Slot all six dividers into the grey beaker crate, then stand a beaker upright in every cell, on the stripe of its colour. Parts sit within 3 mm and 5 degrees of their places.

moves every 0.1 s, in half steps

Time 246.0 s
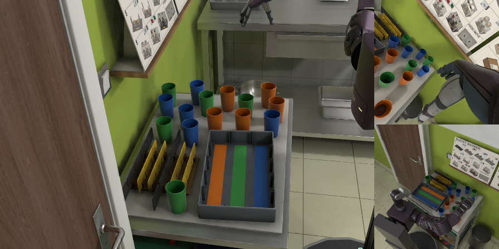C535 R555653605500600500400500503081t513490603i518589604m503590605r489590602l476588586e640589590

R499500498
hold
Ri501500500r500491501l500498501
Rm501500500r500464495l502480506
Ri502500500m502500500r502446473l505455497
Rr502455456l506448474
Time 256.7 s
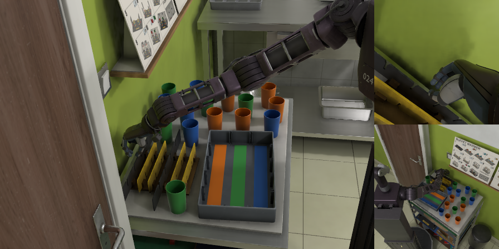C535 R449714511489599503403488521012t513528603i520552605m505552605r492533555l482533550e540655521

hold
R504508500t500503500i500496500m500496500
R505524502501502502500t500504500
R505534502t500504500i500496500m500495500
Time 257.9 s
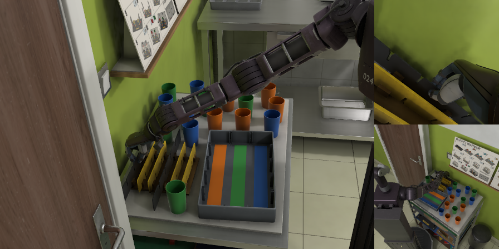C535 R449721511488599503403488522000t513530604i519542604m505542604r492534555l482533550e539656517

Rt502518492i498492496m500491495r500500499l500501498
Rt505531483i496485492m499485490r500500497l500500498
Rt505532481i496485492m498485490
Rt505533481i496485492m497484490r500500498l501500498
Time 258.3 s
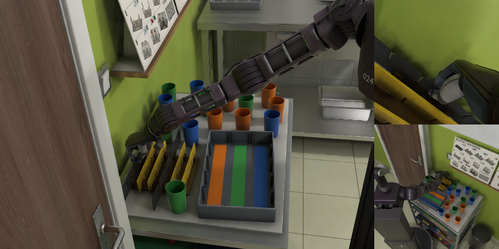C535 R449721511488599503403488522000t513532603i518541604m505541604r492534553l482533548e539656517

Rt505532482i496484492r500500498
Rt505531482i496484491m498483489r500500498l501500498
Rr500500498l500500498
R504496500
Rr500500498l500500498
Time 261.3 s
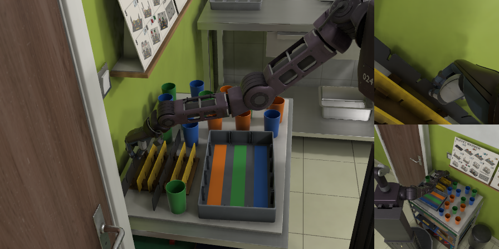C535 R449716511488599503403488522000t513531603i519541604m505541604r492532549l482534544e544662508

R504398498
R508390498
R526398494
R555416490498498501500
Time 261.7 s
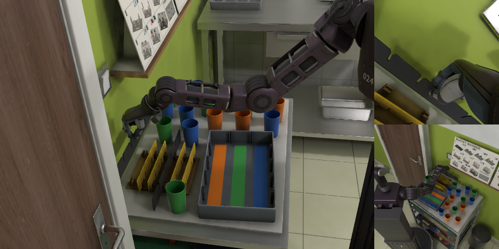C535 R451695511488599503403487522000t513531603i519541604m505541604r492532549l482534544e546665508

R583448483
R600484482498498501500
R608510480500496500500e583558512
R610522480499496498500e590554522
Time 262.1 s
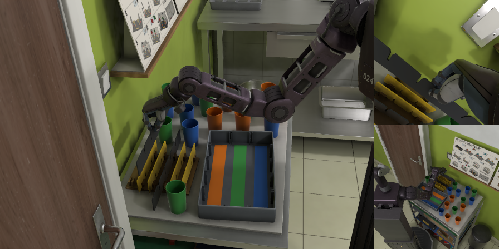C535 R466689508487599502403487520000t513531603i519541604m505541604r492532549l482534544e560676508

R609526478497496499500e589546535
R609528478e595540537
R609528478e599534522
R609526478497498499500e602528510
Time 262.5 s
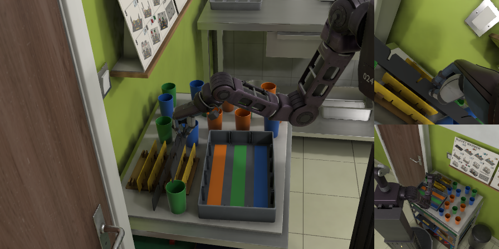C535 R490695504486599501403487518000t513531603i519541604m505541604r492532549l482534544e578684514

R611526477498496501500e602518529
R609526478e597506561
R610528480499496498500e594496569
R608528480497496499500e591488561
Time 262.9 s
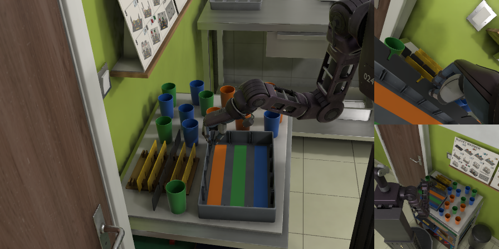C535 R512699500486599500402486516000t513531603i519541604m505541604r492532549l482534544e598686523

R605528479e596486541
R604526478e602484520
R586520480499498498500e588484505
R561514485
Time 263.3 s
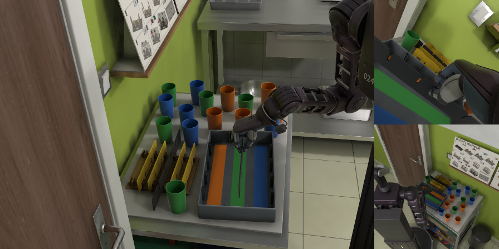C535 R532704497486599498402486515000t513531603i519541604m505541604r492532549l482534544e617683528

R533510491500498500500
hold
hold
R499500498499500498500
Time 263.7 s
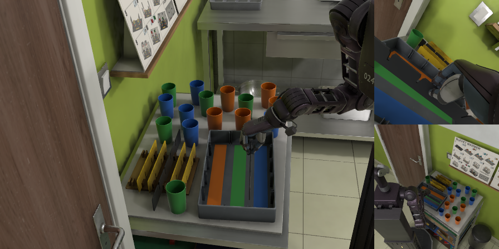C535 R537705496486599498402486514000t513531603i519541604m505541604r492532549l482534544e622681528

hold
hold
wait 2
R498502496
R496504497
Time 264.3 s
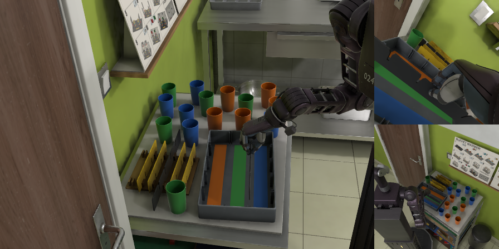C535 R537705496486599498402487514000t513531603i519541604m505541604r492532549l482534544e622681528

hold
hold
hold
R500500496501500502500
R500502496502500504500
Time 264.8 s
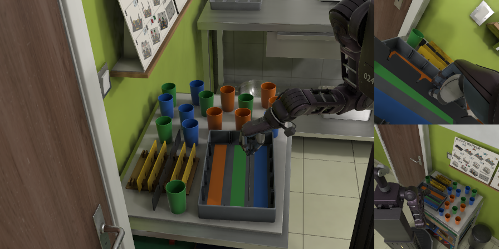C535 R536706496485599498402486514000t513531603i519541604m505541604r492532549l482534544e622682528

R502504495
R501508497
R501512497e501498511
R499516498e495496518
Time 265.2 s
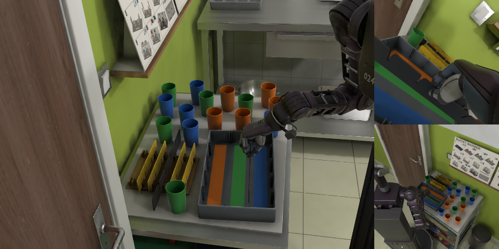C535 R537708496485599498402485514000t513531603i519541604m505541604r492532549l482534544e623681528

R500514500e492496521
R500510500e494496520
R500508500
R499510498
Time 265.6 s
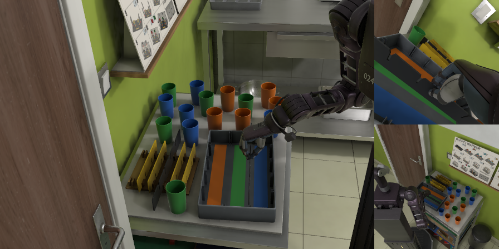C535 R536710496485599498402485514000t513531603i519541604m505541604r492532549l482534544e621680532

R499512498e498498510
R501512497e495496513
R501508497e497498512
R499504498
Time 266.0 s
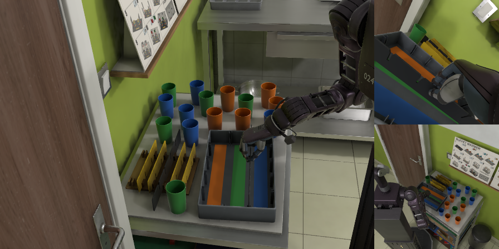C535 R537712496485599498402485514000t513531603i519541604m505541604r492532549l482534544e621680533

hold
hold
hold
R501508497503498501500
R501518497
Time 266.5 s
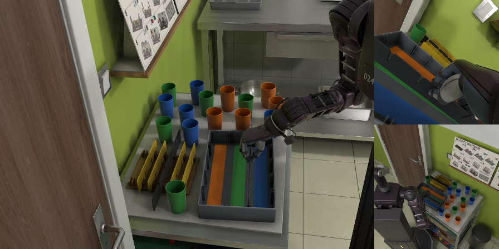C535 R536713496484599499402485514000t513531603i519541604m505541604r492532549l482534544e621680533

R501526497504500500500
R501528497
R499526498504500498500e496502500
R499524498504500498500e490500507
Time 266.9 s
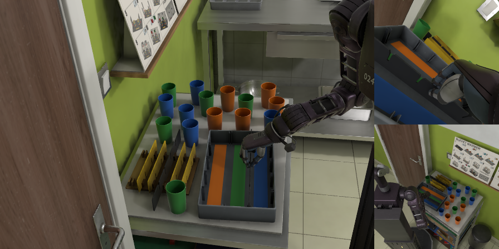C535 R537718496485599501402485514000t513531603i519541604m505541604r492532549l482534544e621680532

R499520498e491500504
R500516496e498500501
R501510497
R499504498
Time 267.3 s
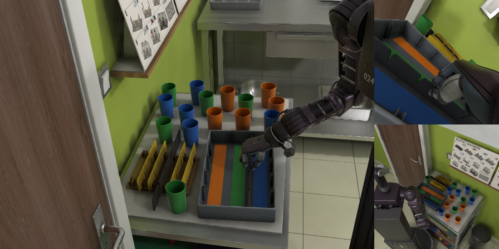C535 R536721496485599502402485513000t513531603i519541604m505541604r492532549l482534544e620680533

hold
R499502498
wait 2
Rt502517493i498492496m499491495
R499500498t500499500i500499500m500499500
Rt500498500i500502500m501502500
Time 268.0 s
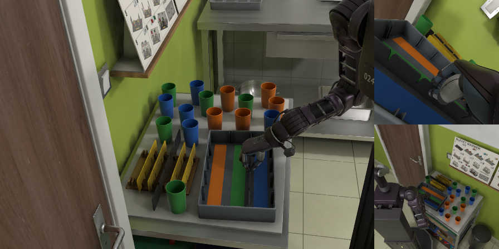C535 R536721496485599502402485513000t513530604i520541604m504541605r492532549l482534544e620680533

R499496498t500497500i500504500m501504500
R499486498t500494500i500510500m501512500r500500501l500500501
R496470497t500493500i500512500m500512500r500500502l500499503
R485444501t500497501i500509501m500508501r500501504
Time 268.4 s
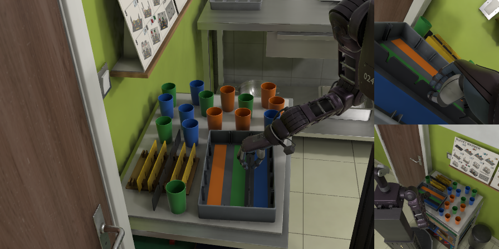C535 R536720496485599502402485513009t513526604i520547604m505548605r492532550l482534544e620680533

R464426504502502499500t500501501i500504501l500499505e462512489
R434438509e439520473
R407466513502504499500r500500501
R392494515499504498500r500500501
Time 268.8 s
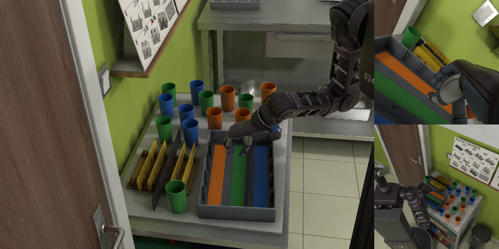C535 R524707498486599503402485515016t513525605i520553605m505553606r492533553l482533549e608684529

R388510515499504498500
R389516517499504498500
R390514516500504500500r500501501
R390514516500504500500l500500501
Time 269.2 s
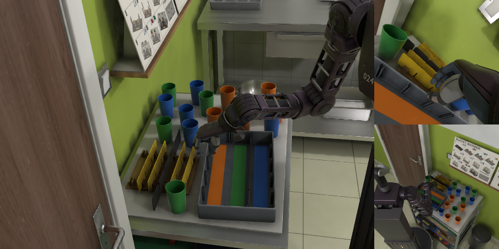C535 R505709501487599503402487517016t513525605i520553605m505553606r492533554l482533549e589684527

R392516515500504500500r500501501
R395516516500504500500
R401516515500504500500
R423512510
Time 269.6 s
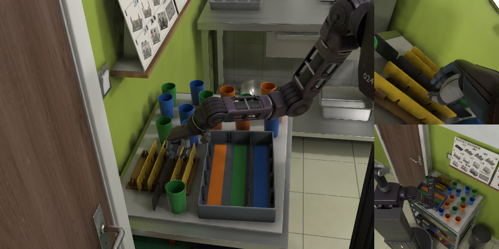C535 R480713505489599503403488520016t513525605i520553605m505553606r492534555l482533550e571680522

R450508506
R477504502
R494500501
hold
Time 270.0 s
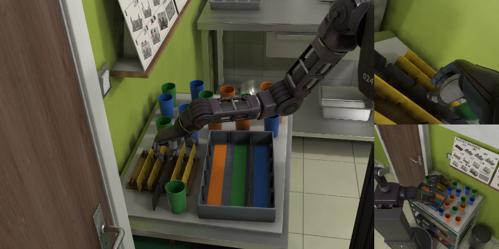C535 R473714506488599503403488521016t513525605i520553605m505553606r492534555l482533550e565677521

hold
hold
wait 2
R504498498
hold
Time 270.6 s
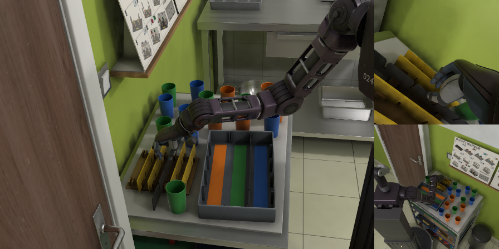C535 R473714506488599503403488521016t513525605i520553605m505553606r492534555l482533550e566678521

hold
hold
R502516499500502500500t500506500i500495500m500494500
R502530499
R502532499500502500500t500506500i500494500m500494500
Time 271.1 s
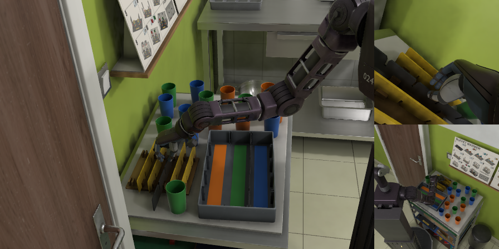C535 R473717506488599503403488522009t513529605i520550606m505549606r492534555l482533550e566678520

R501520497t500506500i500494500m500494500
R501510497t500501500i500494500m500494500
Rt500503499m500498499
R500502500t501512496i499496498m500497497l501500499
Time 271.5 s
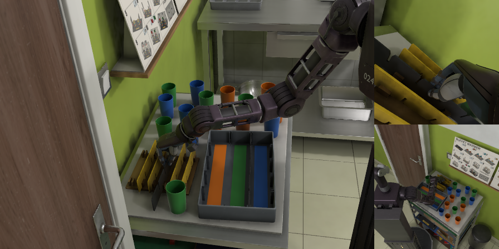C535 R474720506488599503403488522001t512530605i520544606m505544606r492534555l482533550e566678519

Rt503525488i497491494m499491493r500500498l501500498
Rt505536479i496486491m498485490
R499500498t505535478i496485491r500500497l501500498
Rt505533480i496484492m498484490l500500498
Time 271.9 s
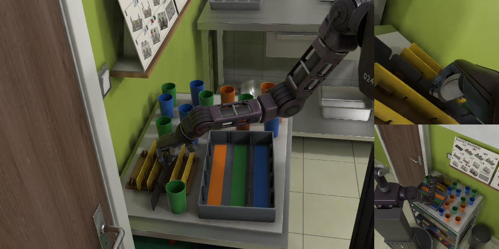C535 R474720506488599503403488522000t512534604i519544604m506544604r492534553l483533548e566678519

Rr499500498
Rr499500498l500500498
Rr500500498
hold
Rr500498499l501501499
hold
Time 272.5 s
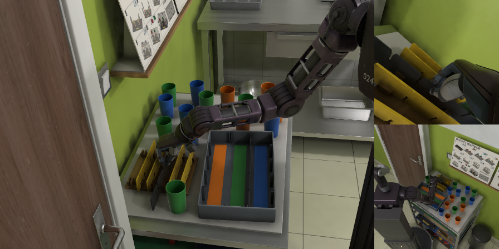C535 R473720506488599503403488522000t512534604i521544605m505544604r492533550l483533545e566678519

hold
hold
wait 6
R502482499
R502462499
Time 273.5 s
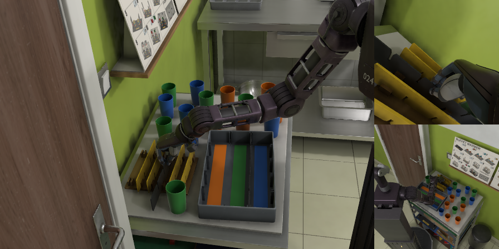C535 R473720506488599503403488522000t512534604i521544605m505544604r492532550l483534545e566678519

R502430499e491492519
R502404499
R502388499
R505390497
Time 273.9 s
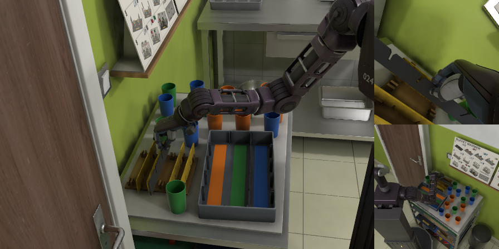C535 R473705506488599503403488522000t512534604i521544605m505544604r492532550l483534545e563676523

R526426494500498500500
R548464489498498501500e533524471
R565492487498496501500e565550394
R585514484498496501500e590554391
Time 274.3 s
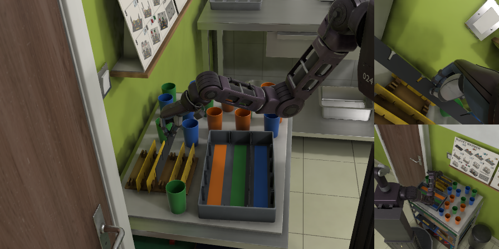C535 R481692504487599501403487520000t512534604i521544605m505544604r492532550l483534545e568680515

R604534482500496500500e608544443
R611542483500496500500
R610542484498494501500e615522519
R606538481496494502500e610510550
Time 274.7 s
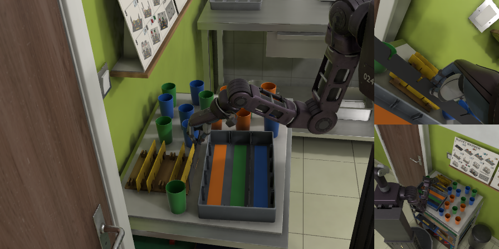C535 R502699501486599500402487517000t512534604i521544605m505544604r492532550l483534545e591687509

R602536481e598498573
R579528485497496499500e570490569
R554520488e543488553
R525510493e518494529
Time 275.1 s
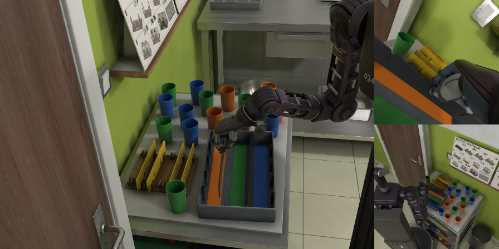C535 R518705498486599498402486515000t512534604i521544605m505544604r492532550l483534545e606686522

hold
hold
hold
hold
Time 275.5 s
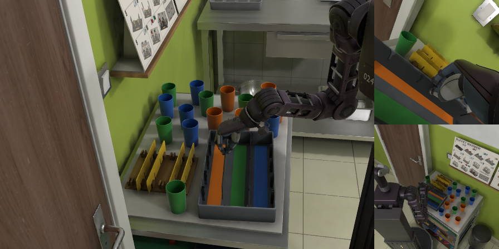C535 R519705498486599498402487515000t512534604i521544605m505544604r492532550l483534545e607686523

hold
hold
R499500498
hold
R499500498
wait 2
R505498496501500502500e503498507
R509498496502500504500e507496514
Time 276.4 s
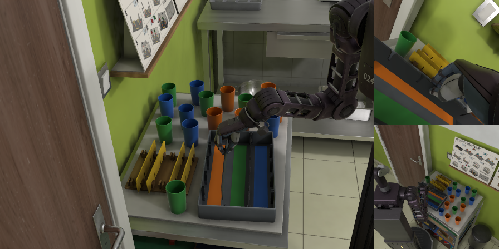C535 R519706498486599498402486515000t512534604i521544605m505544604r492532550l483534545e607686524

Re504494518
R504500498e497496517
R501502497e497498512
R499504498e498498505
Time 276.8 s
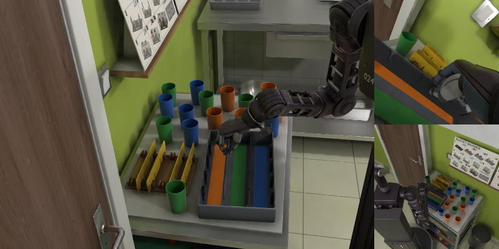C535 R520706498485599498402485515000t512534604i521544605m505544604r492532550l483534545e607685527

R499506498e501498502
R499508498e503500501
R501512497e504500500
R502514499e506500499
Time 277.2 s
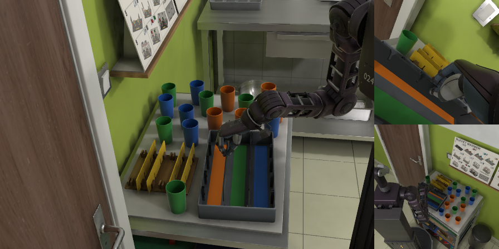C535 R520707498485599498402485515000t512534604i521544605m505544604r492532550l483534545e607685527

R502514499e505500502
R501510502e504500503
R500508500e504498503
R500508500e503498501
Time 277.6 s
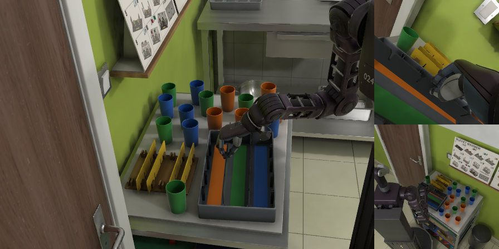C535 R520710498485599498402485515000t512534604i521544605m505544604r492532550l483534545e608685527

R501512497e504500500
R501514497e504500498
Re502500499
R499502498
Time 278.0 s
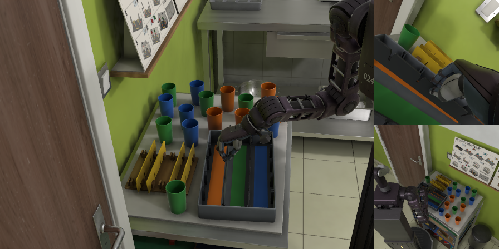C535 R520712498485599498402485515000t512534604i521544605m505544604r492532550l483534545e609684527

hold
hold
R501508497503502501500e498498505
R500518496e495498509
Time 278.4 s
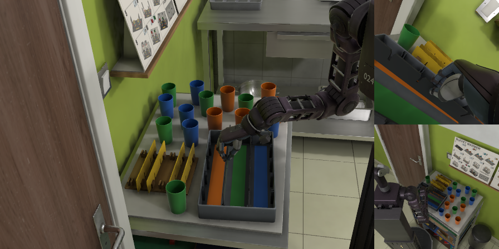C535 R520713498485599499402485515000t512534604i521544605m505544604r492532550l483534545e609684527

R500526496504502500500e493498510
R499528498e493498510
R500526496504500498500
R500524496
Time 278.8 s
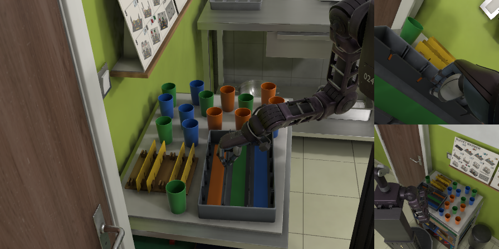C535 R520717498485599501402485516000t512534604i520543605m505544604r492532550l483534545e608684529

R498520496502500499500
R499514498
R499508498
R499506498
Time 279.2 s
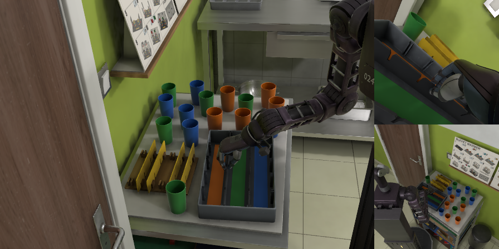C535 R520721498485599502402485515000t512534604i520543605m505544604r492532550l483534545e608684528

hold
hold
R499502498502500499500t502518492i497492496m499491495
Rt501500500i500499500m500499500
R499500498t500498500i500502500m500502500
